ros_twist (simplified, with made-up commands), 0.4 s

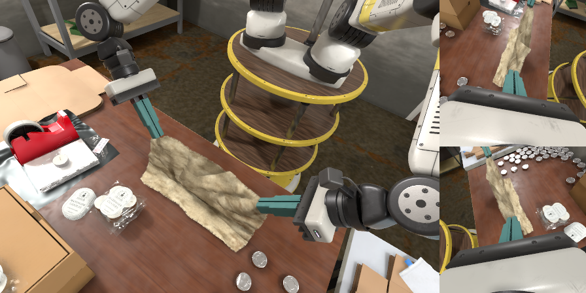R 705 -83 151, 9 66 -74, 99 -14 0, 1. L 698 230 149, 6 -67 -74, -100 -8 0, 2. Camera 974 244 586, -59 -31 -75, -59 80 13

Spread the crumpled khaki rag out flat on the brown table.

right_twist: {linear: {x: -0.133, y: -0.004, z: -0.139}, angular: {x: 0.02, y: -0.01, z: 0.07}}
right_gripper: {position: 0.001}
left_twist: {linear: {x: -0.134, y: -0.003, z: -0.142}, angular: {x: -0.02, y: -0.01, z: -0.06}}
left_gripper: {position: 0.003}
